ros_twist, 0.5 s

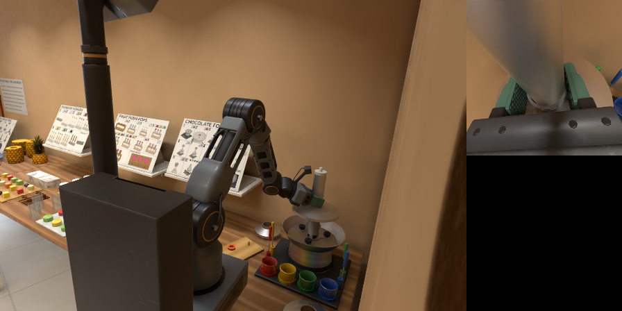R 546 -222 277, 47 -81 -35, -87 -50 0, 51. Base. Camera -481 -359 727, 86 42 -28, 44 -90 4

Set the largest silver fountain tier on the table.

twist: {linear: {x: -0.001, y: 0.001, z: 0.216}, angular: {x: 0.00, y: 0.00, z: 0.00}}
gripper: {position: 0.041}
cmd_vel: {linear: {x: 0.000, y: 0.000}, angular: {z: 0.000}}
